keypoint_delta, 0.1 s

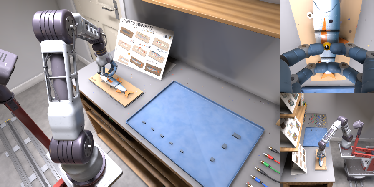R -250 718 863, 11 99 -11, 71 0 71, 8, tips 19 -12 130, 18 12 130, -18 6 130, -18 -6 130. Base. Camera 806, -7 72 69, 100 9 0

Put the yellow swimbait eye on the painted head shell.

R468505539504500507493500496t500504498i500494497m500495498r500505498 B500500500
